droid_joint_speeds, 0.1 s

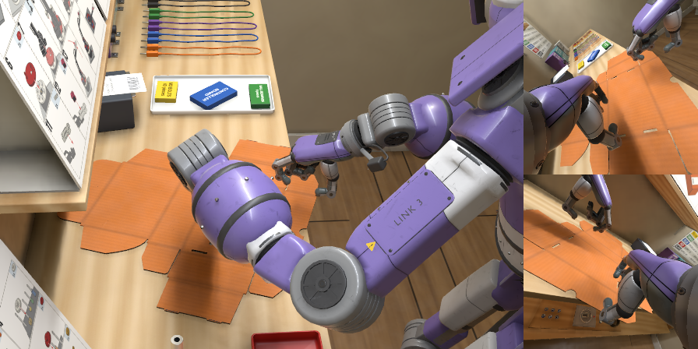R joints 2 11 -33 131 -27 -70 34, 346 -63 48, 18 0 -98, 98 0 18, 29, tips 16 16 107, 16 78 108, 6 44 74, -10 40 66. L joints 56 33 -46 94 69 -68 -37, 471 72 70, 0 0 -100, -27 96 0, 29, tips 16 -16 107, 16 -78 107, 6 -44 74, -10 -40 66. Torso joints 481. Base. Camera 176 978 909, 18 -76 -62, -97 -26 4

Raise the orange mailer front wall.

[-0.04, 0.10, -0.18, -0.29, -0.26, 0.32, 0.40, 0.69, 0.000, 0.000, 0.000, 0.000, 0.000, 0.000, 0.000, 0.000, 0.000, 0.000, 0.000, 0.000, 0.17, -0.28, -0.18, -0.66, 0.35, -0.18, -0.95, 0.70, 0.000, 0.000, 0.000, 0.000, 0.000, 0.000, 0.000, 0.000, 0.000, 0.000, 0.000, 0.000, 0.002, 0.000, 0.000, 0.00]
